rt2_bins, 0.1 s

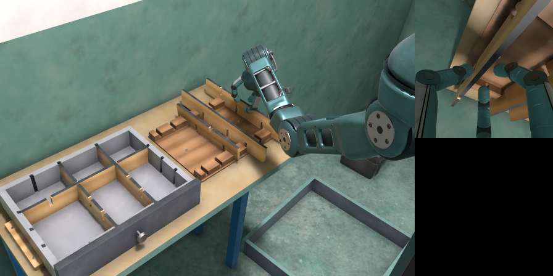R 404 -517 70, 28 -19 -94, 55 84 0, 34, tips 0 -26 152, 22 12 153, -22 12 153. Base. Camera 273 624 895, 16 -74 -65, -97 -25 5

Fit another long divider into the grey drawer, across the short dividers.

0 128 128 124 128 128 128 211 128 129 128 127 127 128 129 127 128 128 128 128
